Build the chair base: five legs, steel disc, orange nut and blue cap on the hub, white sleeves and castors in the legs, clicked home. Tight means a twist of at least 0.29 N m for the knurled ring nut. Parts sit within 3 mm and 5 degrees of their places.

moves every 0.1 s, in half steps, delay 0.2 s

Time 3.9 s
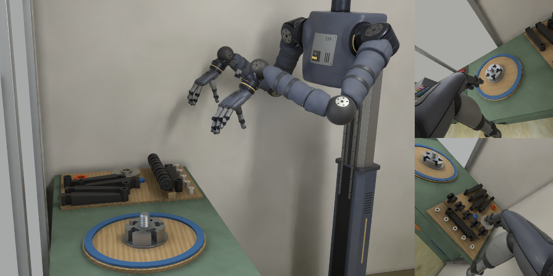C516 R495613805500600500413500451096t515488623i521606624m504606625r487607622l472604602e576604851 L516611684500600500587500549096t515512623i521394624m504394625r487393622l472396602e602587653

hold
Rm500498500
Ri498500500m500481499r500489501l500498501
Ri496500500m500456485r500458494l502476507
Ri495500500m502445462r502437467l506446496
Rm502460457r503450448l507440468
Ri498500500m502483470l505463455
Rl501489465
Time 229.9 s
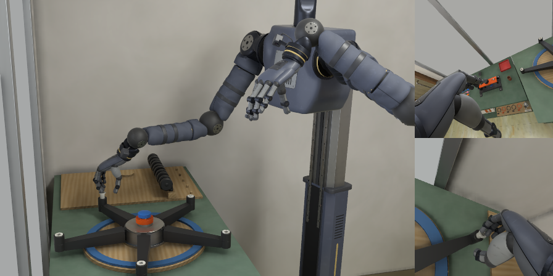C516 R410672692498600500401498511035t515521624i521572625m504571625r487573621l472574609e501620736 L536572574500600500585500552096t515512623i521394624m504394625r487393622l472396602e623565566

R508552500m500502501
R508550500e495498505
Ri500500501m500502502
R510538502
hold
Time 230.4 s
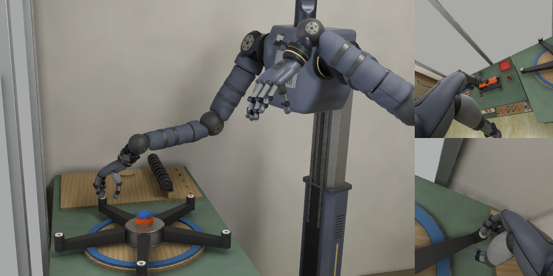C516 R410677692496600500401496511035t515521624i521572624m504571624r487573621l472574609e501620736 L537572574500600500585500552096t515512623i521394624m504394625r487393622l472396602e623565566

hold
R506528501t500495500i500506501m500508502r500505500l501506500
R506516501t500489500i500513501m500516502r500510500l501511500
R501506502i501514501m500517502
R497496505500500494500t500494500i501514500m500516501l500505500
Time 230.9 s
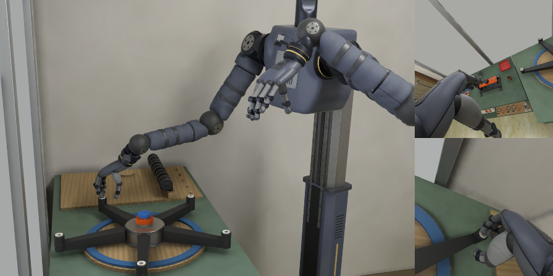C516 R410677692496600500401496511037t515520624i521573625m504572625r487574621l472576609e501620737 L537572574500600500585500552096t515512623i521394624m504394625r487393622l472396602e623566566

R499484520499504496500m500511501
R507476539499510498500i500498500m500502500
R519476573500522498500i500495500m500494499
R528480602500530500500i500495500m500493499
R532484618500534500500m500495499
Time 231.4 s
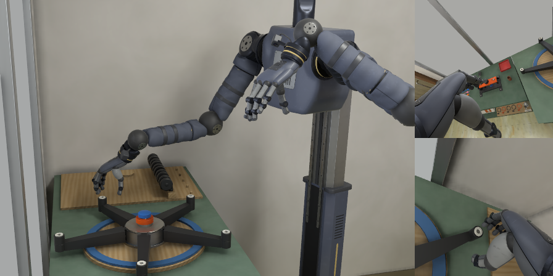C516 R411674696500600500401500515064t515511624i521588625m504591626r487583621l473586609e502621740 L535572574500600500585500552096t515512623i521394624m504394625r487393622l472396602e623566566

R532488624500536500500
R530490623500538498500m500499500
R530490623500538498500
R531490621502536500500
R533490622502536500500
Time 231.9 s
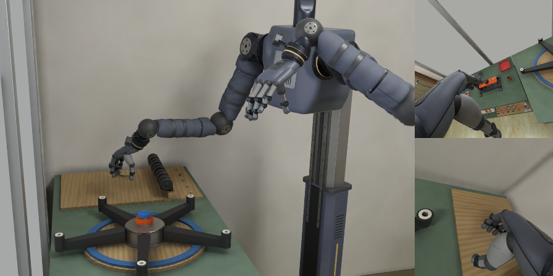C516 R418670724500600499409500542058t515511624i521583625m504584625r487583621l473586609e512624755 L536572574500600500585500552096t515512623i521394624m504394625r487393622l472396602e623566566

R532492624500536498500e527494546
R530492623500538498500e524492543
R530492623500538500500e524492537
R531494621502536500500e522492535
R531494621502536499500
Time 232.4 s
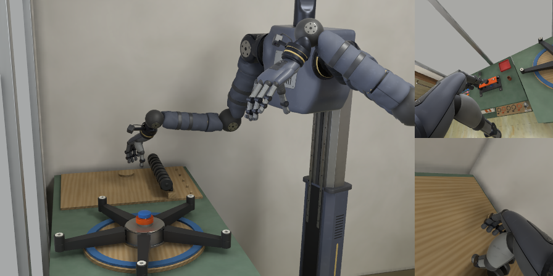C516 R426667758500600500429500571058t515511624i521583625m504583625r487583621l473586609e521624768 L536572574500600500585500552096t515512623i521394624m504394625r487393622l472396602e623565566

R531494621500536498500
R531494619500536500500
R530498611502534500500
R522502584502526500500
R514504557500516498500
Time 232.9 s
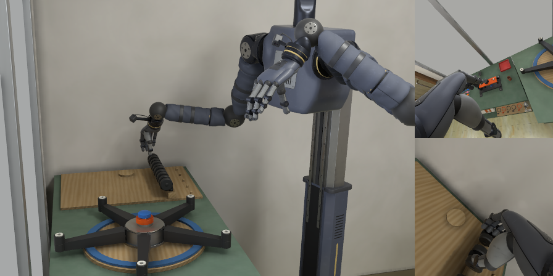C516 R434665795500600499461501592058t515511624i521583625m504583625r487583621l473586609e525621776 L536572574500600500585500552096t515512623i521394624m504394625r487393622l472396602e623565566

R507502529500508498500
R502500509
hold
hold
R500518498502500500500
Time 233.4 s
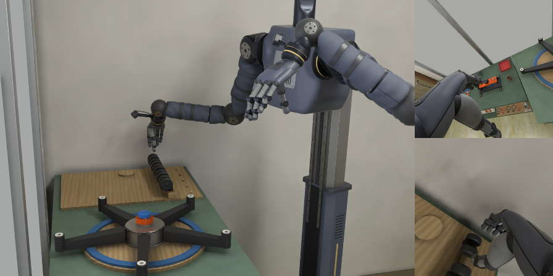C516 R438666809500600500474501597058t515511624i521583625m504583625r487583621l473586609e525620779 L536572574500600500585500552096t515512623i521394624m504394625r487393622l472396602e623565566

R501538496
R501548496
R500544500
R500536500e500502500
R500524500e500500502
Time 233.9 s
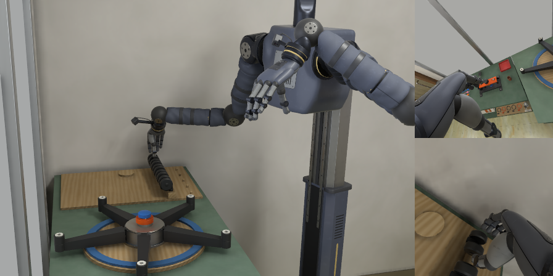C516 R438674808500600500474500597058t515511624i521583625m504583625r487583621l473586609e525621777 L536572574500600500585500552096t515512623i521394624m504394625r487393622l472396602e623565566

R502512500
hold
hold
Rt500505500i500495500m500495500r500495500l500495500
hold
Rt500505500i500495500m500495500r500495500l500495500
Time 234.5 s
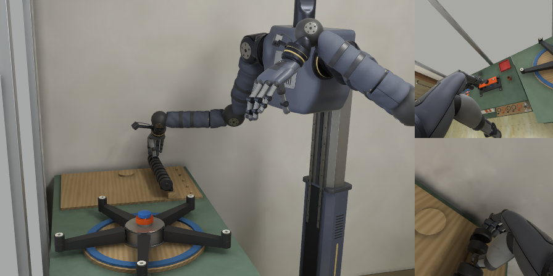C516 R438678808500600500474500597057t515511624i521583625m504583625r487583621l473586609e525621777 L536572574500600500585500552096t515512623i521394624m504394625r487393622l472396602e623566566

Rt500504500i500495500m500495500r500495500l500495500
Rt500499500i500495500m500500501r500495500l500495500
Rt500507500i500497500m500499500r501500500
Rt501522496i499492498m500496498r501499500
Rt503535491i499485497m500492498r500497500
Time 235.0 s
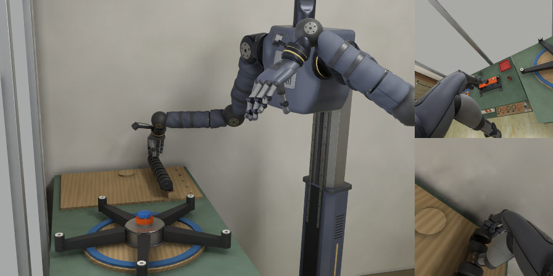C516 R438678808500600500474500597047t515515624i521577626m504577625r487577621l473578609e525621777 L536572574500600500585500552096t515512623i521394624m504394625r487393622l472396602e623566566

R500488500t503535489i499482496m500491497
R500464500t502535489i500479495m500488497r500495499l500497500
R501442494500498502500r501494499
R507430481500492500500
R520430455500482500500
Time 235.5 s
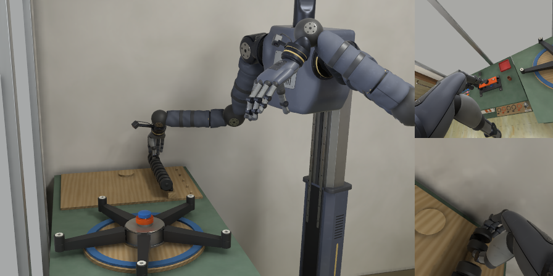C516 R438676808500600500474500597044t516519624i521578625m504578625r487577622l473575609e525621777 L536572574500600500585500552096t515512623i521394624m504394625r487393622l472396602e623566566

R532438422500468500500e555502512
R545454398500458500500e568502509
R549466389498454501500e569500505
R550476385498452501500e565498504
R549482382498450500500e556496506
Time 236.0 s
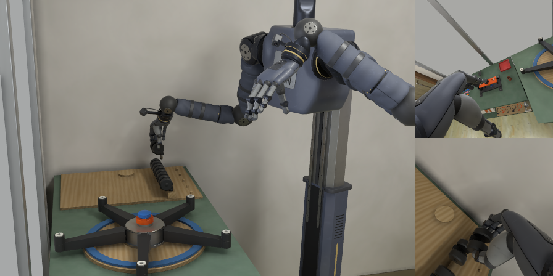C516 R443659796499600501457499590044t516518624i521577625m504577625r487577622l472573609e537621780 L536572574500600500585500552096t515512623i521394624m504394625r487393622l472396602e623566566

R549486382498450500500e548494506
R551490383498452500500e542492505
R551492383498452500500e534492505
R551494383498450500500e525492506
R551496383498450500500e517494504
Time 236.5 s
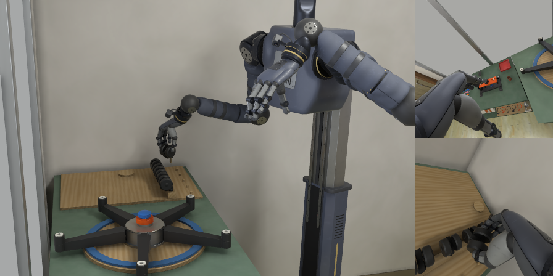C516 R457653765499600500422499563044t516518624i521577625m504577625r487577622l472573609e552620782 L536572574500600500585500552096t515512623i521394624m504394625r487393622l472396602e623566566

R549498382498450501500e508498502
R549500382498452500500t500535489i499479496m501489498e499502498
R549500382498452500500e490506491
R549500380498450500500e485510486
R549502382498450500500e478516480
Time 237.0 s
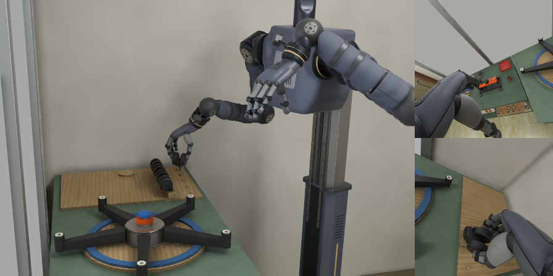C516 R472652733499600499402499521044t516518624i521577625m504577625r487577622l472573609e555619782 L536572574500600500585500552096t515512623i521394624m504394625r487393622l472396602e623566566

R549502382498452500500e473518475
R551504383496452499500e469520467
R549506382496450499500
R549506382498450500500
R549506382499452498500
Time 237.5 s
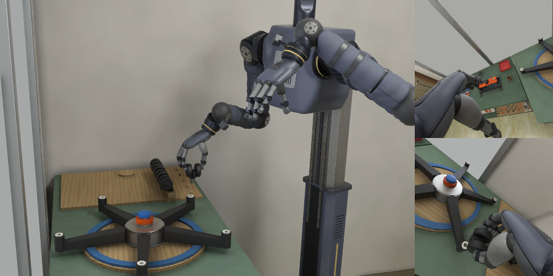C516 R487652698500600497404499472044t515518624i521577626m504578626r487577622l472573609e549624775 L536572574500600500585500552096t515512623i521394624m504394625r487393622l472396602e623565566

R549506382499452498500
R549506382498450500500
R549508382498450500500e452514430
R549510382499452498500e425506431
R547510382499452498500e402494430
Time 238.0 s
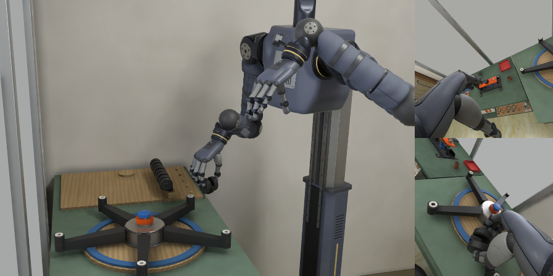C516 R500654670502600497424500435044t515518624i521577626m504578626r487577622l472573609e540630759 L536572574500600500585500552096t515512623i521394624m504394625r487393622l472396602e623566566

R546512386499452498500e417490421
R542512391499456498500e449490417
R538512407498462500500
R528510433498472500500
R516506461499484498500
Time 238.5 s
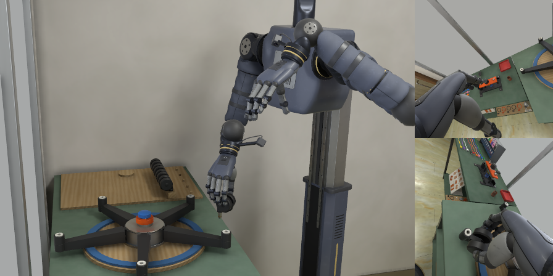C516 R514657639504600498460500408044t515518624i521577626m504578626r487577622l472573609e522629737 L536572574500600500585500552096t515512623i521394624m504394625r487393622l472396602e623566566

R504502484
hold
R498500501498500500500
hold
hold
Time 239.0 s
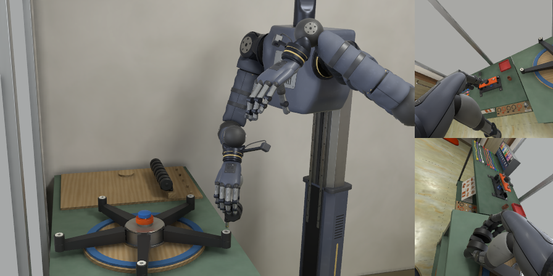C516 R520658626505600499477500403044t515518624i521577626m504578626r487577622l472573609e519627729 L536572574500600500585500552096t515512623i521394624m504394625r487393622l472396602e623565566

R500508500502502500500t504548480i499472492m500484496r500492498
R498518500506502500500t505552476i499469491m500483495
R498520500t505554473i499466489m501480494l500498500
R498516500
R500518502l500498500
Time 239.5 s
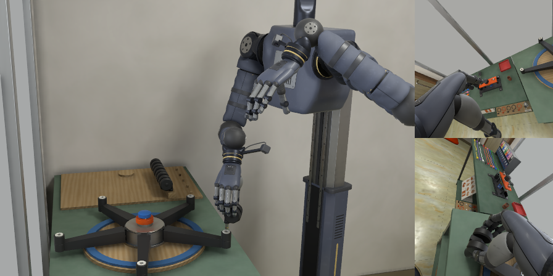C516 R520660626505600499477500403044t515519624i521577625m504577626r487577621l472573609e520627728 L536572574500600500585500552096t515512623i521394624m504394625r487393622l472396602e623565566

R500520502r501492499
R500522500
R500522500
R500514500
hold
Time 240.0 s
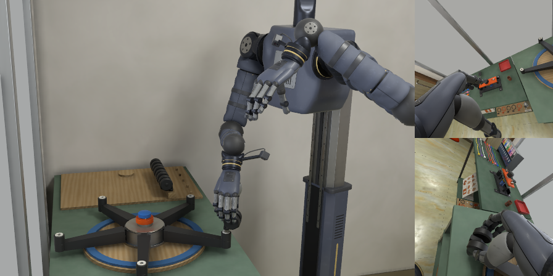C516 R519665626506600501477502403043t515519624i521577626m505577626r487577621l472570609e520628729 L536572574500600500585500552096t515512623i521394624m504394625r487393622l472396602e623565566

hold
hold
R500516500
R500526500
R500534502
R499540504t506555472m500481494
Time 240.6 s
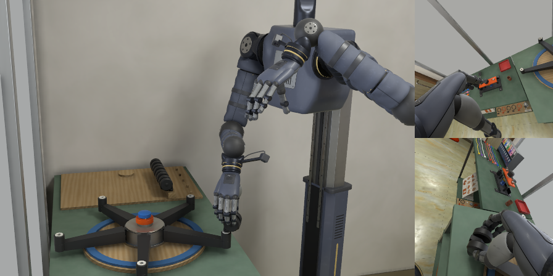C516 R519667626505600500477502403043t515519624i521576625m505577626r487576621l472570609e521628729 L536572574500600500585500552096t515512623i521394624m504394625r487393622l472396602e623565566

R499540504
hold
R499540506
hold
R499538506
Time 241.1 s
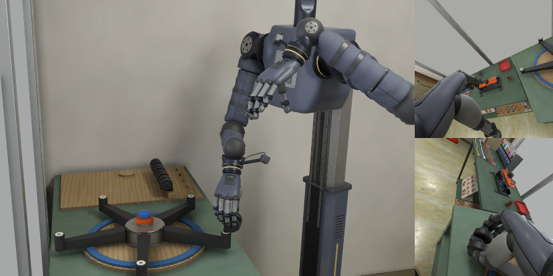C516 R519668625505600499477500403043t516518624i521576625m504576625r487576621l472570609e521628729 L536572575500600500585500552096t515512623i521394624m504394625r487393622l472396602e623565566

R499528506
R499516506
R499506504
R501498504
R501496504
hold
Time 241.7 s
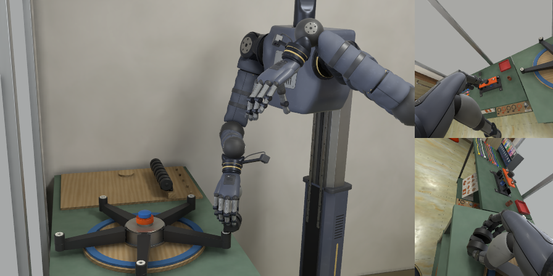C516 R519668625505600500477501403043t516518624i521576625m504576625r487576621l472570609e521628729 L536572574500600500585500552096t515512623i521394624m504394625r487393622l472396602e623566566

hold
hold
R501496502
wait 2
Rt502531492i499483497m500490498r501496499
Rt500501500i500500501m500499500r500500501
Rt500499500i500501500m500501500r500502500l500502500
R502498500t500498500i500502500m500502500r500503500l500503500
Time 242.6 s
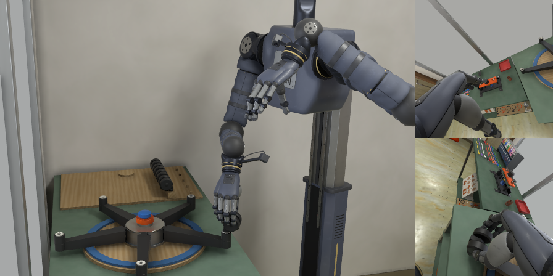C516 R519667626505600500477502403044t516518624i521577626m504577626r487576621l472570609e521628729 L536572574500600500585500552096t515512623i521394624m504394625r487393622l472396602e623565566

Rt500497499i500503499m500503499r500503499l500505500
Rt500491499i500507499m500507499r500507500l500512500
Rt500491500i500509500m500509500r500507500l500513500
Rt500495500i500505500m500504500r501504500
Rt500500501i500499500m500499500
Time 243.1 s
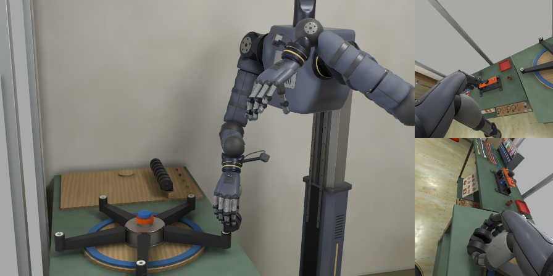C516 R519667626505600501477502403051t516514624i521581626m504581625r487580621l472575609e521628729 L536572574500600500585500552096t515512623i521394624m504394625r487393622l472396602e623565566

hold
R500488502
R500464502i500499500
R476460506500494500500
R438476515500482502500
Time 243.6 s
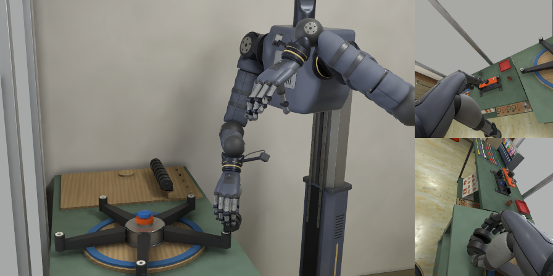C516 R519667626505600501477502403062t515508625i521585625m504585625r488585621l472586609e521628729 L536572574500600500585500552096t515512623i521394624m504394625r487393622l472396602e623565566

R402494527500474502500
R381502531500470502500
R374506534500468502500
R374508534500468502500
R376508532500468502500
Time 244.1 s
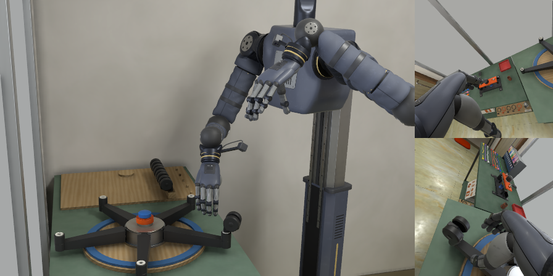C516 R501661630503600501494502400061t515509625i521584625m504585625r488585621l472586609e505622733 L536572574500600500585500552096t515512623i521394624m504394625r487393622l472396602e623565566

R376510532498468501500
R379512531497468503500
R382514532497468503500
R400516526500472502500
R429516519500480502500
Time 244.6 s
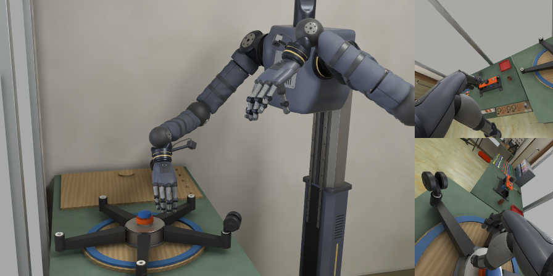C516 R466663638501600501524501403061t515509625i521584625m504585625r488585621l472586609e487610733 L536572574500600500585500552096t515512623i521394624m504394625r487393622l472396602e623565566

R460512510500488502500
R484506506
R498500501
hold
hold
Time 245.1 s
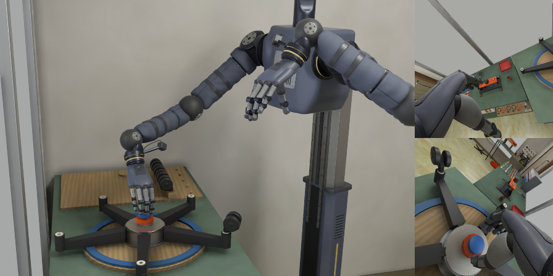C516 R449666642500600500539500408061t515509625i521584625m504585625r488585621l472586609e482603726 L536572574500600500585500552096t515512623i521394624m504394625r487393622l472396602e623565566

hold
R501516502t500496500i500505500m500505500r500505500l501502500
R501532504498498500500
R501536502
R500534502r500501500l500502500
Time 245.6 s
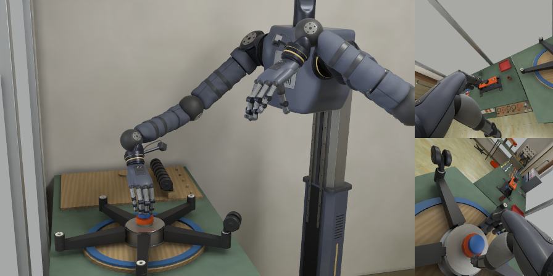C516 R449668643500600500539500408063t515508625i521586625m504586625r488586621l472587609e482604725 L536572574500600500585500552096t515512623i521394624m504394625r487393622l472396602e623565566

R500528500
R500520500l499502499
R500508500
R500502500
Rl501499501
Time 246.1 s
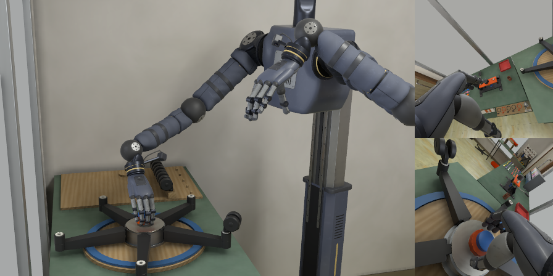C516 R449676643500600499540499408070t515505625i521589625m504589625r488590621l473590609e485605722 L536572574500600500585500552096t515512623i521394624m504394625r487393622l472396602e623565566

hold
Rt500503500i500496500m500496500r500496500l500494501
Rt500504500i500495500m500495500r500495500
Ri500495500m500495500r500495500l500496500
Rt499504500i500495500m500495500r500495500l500496500
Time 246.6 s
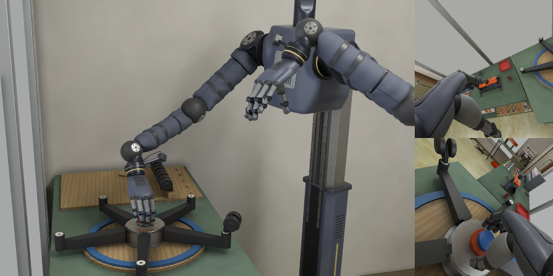C516 R449676643500600499540499408068t515505625i521588625m504589625r488589621l473588609e485605721 L536572574500600500585500552096t515512623i521394624m504394625r487393622l472396602e623565566

Ri500495500m500495500r500495500l500496500
Rt500504500i500495500m500495500r500495500l500496500
Rt500504500i500495500m500495500r500495500l500496500
Rt500499500i500495500m500495500r500495500l500496500
Rt500509499m500498499r500495500
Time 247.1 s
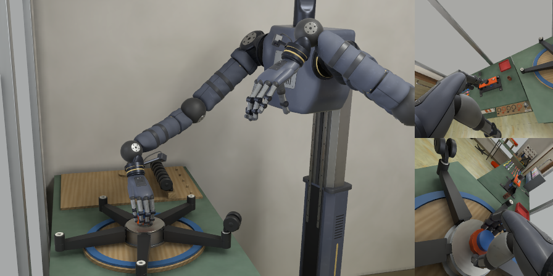C516 R449676643500600499540499408055t515510625i521580625m504580625r488581622l473581609e485605721 L536572574500600500585500552096t515512623i521394624m504394625r487393622l472396602e623565566

Rt502532494i499485498m500492498l500498500
Rt505551482i499475493m500487496
Rt505555478i499471492m501484496
R500498498500502500500t505555476i499467490m501480495r500498500l500498500
R501498496500514500500r500496500l500496500
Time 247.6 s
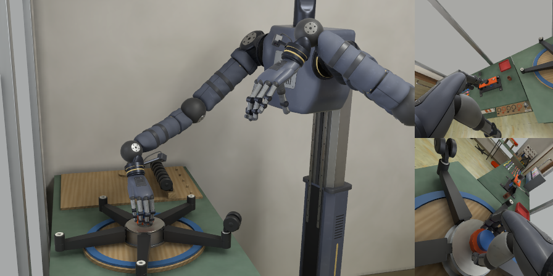C516 R449676643500600499540499408049t516514624i521578625m503579625r488575622l473576609e485605722 L536572574500600500585500552096t515512623i521394624m504394625r487393622l472396602e623565566

R501500496500526500500m501479494
R499500496500540500500
R497500495501550502500t510554476r500492498
R495500497500556502500
R493500496500558500500t518555476
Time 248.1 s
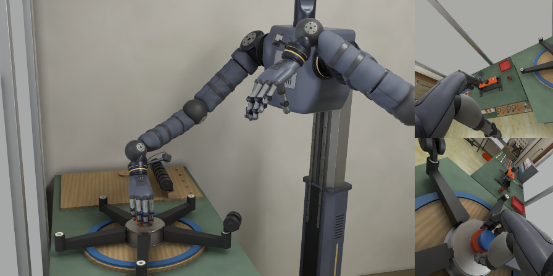C516 R450676643500600500524500403048t509515624i522576625m505579625r487573622l472572609e486608727 L536572574500600500585500552096t515512623i521394624m504394625r487393622l472396602e623565566

R488500497500560500500t523556475i497473491
R488500499500560502500t527556475
R487498501501560502500
R489498501502562500500t527557474m498479494 L496500501
R491500502500562500500
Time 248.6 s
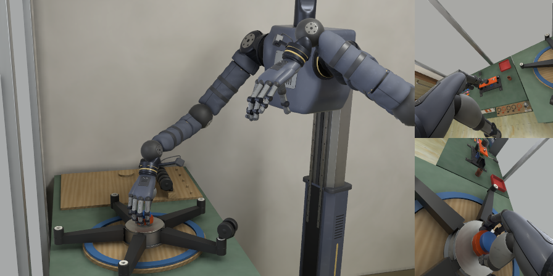C516 R451676642500600499477499403046t502515623i523572625m506579625r487574622l472572609e491614735 L536572574500600500585500552096t515512623i521394624m504394625r487393622l472396602e623565566

R493500502500560502500t520556474i497470490
R498500500500558502500 L502500500
R500500498500556500500t511555474i497467489r501494499
R500500498500556500500r501498500
R499500498500556500500t506554475r500501500
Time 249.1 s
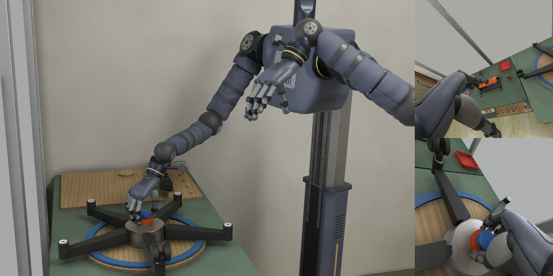C516 R449676642500600500435500424047t520515624i522577626m504578625r487569621l472572609e502620732 L536572574500600500585500552096t515512623i521394624m504394625r487393622l472396602e623566566

R500500500502544500500
R500500502501530502500
R500500502500516502500t503554475m502482494r501496499
hold
hold
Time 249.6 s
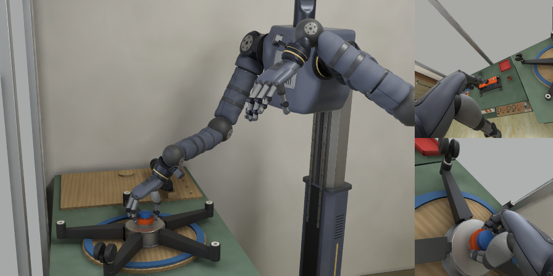C516 R449676642500600500408500460046t522516624i519577625m502577625r487569621l472572609e510623723 L536572574500600500585500552096t515512623i521394624m504394625r487393622l472396602e623566566

Rt503554475m502481494
Rt501544485i501475494m501486496r501497499
Rt500516498i501491499m500495499r500499500
Rt500499500i499501500m500501500r500501500l500501500
Rt500498500i498502500m500502500r500502500l500503500
Rt500498500i499503500m500503500r500504500l500504500
Rt500497499i499504500m500504500r500505500l500505500
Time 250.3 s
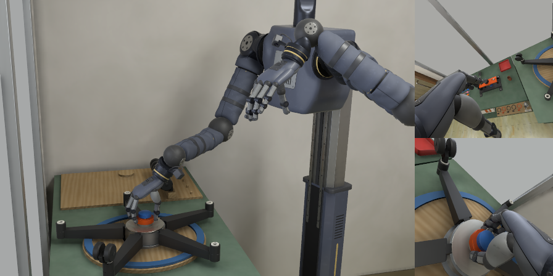C516 R448676642499600500407499462050t521513625i520578626m502578626r487569621l472572609e510623723 L536572574500600500585500552096t515512623i521394624m504394625r487393622l472396602e623565566

Rt497489499i501512500m501511500r500515500l500513500
Rt496490500r500515500
Rt496495500i502506499m501505499r500512500
Rt497501501i502499500m501500500l501502500
R500494498t498503500l500502499e491498502
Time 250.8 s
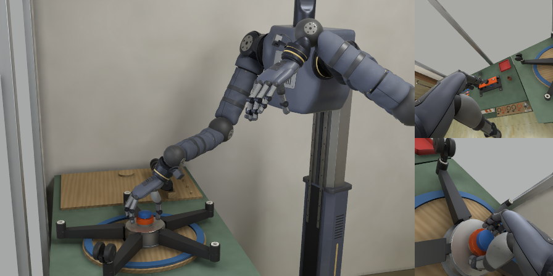C516 R448676642499600500407499463067t520505624i519588626m503587626r487581621l472584610e510623723 L536572574500600500585500552096t515512623i521394624m504394625r487393622l472396602e623565566

R500476500l500502499e481494510
R499458506500502500500t499501500i500499500e475492518
R499458529500510500500e479496532
R499470560500520498500l500501500e492504547
R499482593500530498500e511512563
